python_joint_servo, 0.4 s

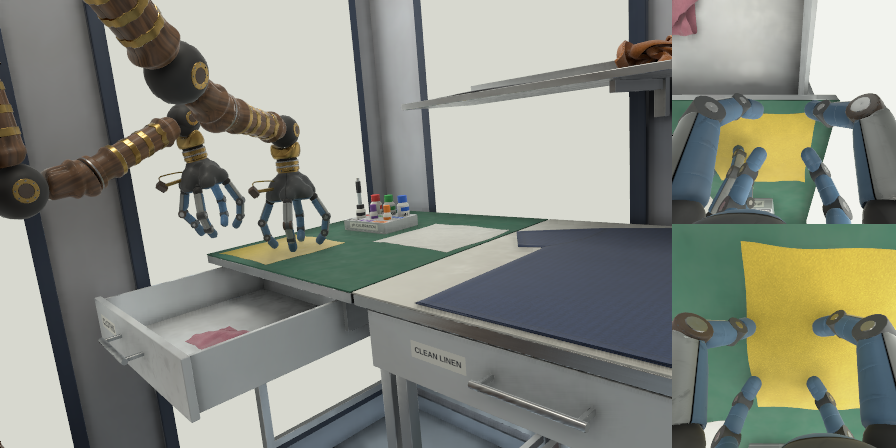R joints -40 48 19 34 -14 -80 -16, 710 187 831, 0 0 -100, 70 71 0, 99, tips 0 -59 179, 60 0 179, 0 59 179, -59 0 179. L joints -8 0 19 113 2 -103 -56, 561 327 889, 17 0 -99, -69 71 -12, 76, tips 0 48 179, 47 0 179, 0 -47 179, -47 0 179. Torso joints 520. Base. Camera 1 -883 1083, 61 77 -17, 77 -63 -11
right.servo_j([-0.698, 0.836, 0.328, 0.585, -0.246, -1.396, -0.272])
right.gripper.move(0.099)
right.move_thumb(0.000, -0.059, 0.179)
right.move_index(0.060, 0.000, 0.179)
right.move_middle(0.000, 0.059, 0.179)
right.move_ring(-0.059, 0.000, 0.179)
left.servo_j([-0.140, -0.002, 0.336, 1.967, 0.038, -1.793, -0.973])
left.gripper.move(0.076)
left.move_thumb(0.000, 0.048, 0.179)
left.move_index(0.047, 0.000, 0.179)
left.move_middle(0.000, -0.047, 0.179)
left.move_ring(-0.047, 0.000, 0.179)
torso.move(0.520)
base.move(0.000, 0.000, 0.000)

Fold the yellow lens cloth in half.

right.servo_j([-0.693, 0.842, 0.326, 0.564, -0.247, -1.382, -0.270])
right.gripper.move(0.100)
right.move_thumb(0.000, -0.060, 0.179)
right.move_middle(0.000, 0.060, 0.179)
left.move_index(0.048, 0.000, 0.179)
left.move_middle(0.000, -0.048, 0.179)
left.move_ring(-0.048, 0.000, 0.179)
